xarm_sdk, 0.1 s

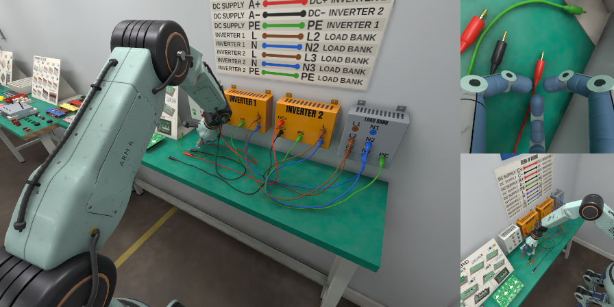R 580 279 31, 22 57 -79, 95 6 31, 16, tips 0 -16 133, 14 8 133, -14 8 132. Camera -2 -275 519, 66 47 -58, 55 -84 -6
arm.set_servo_cartesian([579.5, 278.6, 31.4, 158.8, -31.9, 105.1])
arm.set_gripper_position(97)
arm.move_thumb(0.0, -15.8, 132.5)
arm.move_index(14.0, 8.2, 132.6)
arm.move_middle(-14.0, 8.0, 132.2)

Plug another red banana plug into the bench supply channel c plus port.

arm.set_servo_cartesian([579.6, 278.8, 32.0, 158.9, -32.0, 105.1])
arm.move_thumb(0.0, -16.0, 132.7)
arm.move_index(14.0, 8.2, 132.5)
arm.move_middle(-13.9, 8.0, 132.1)
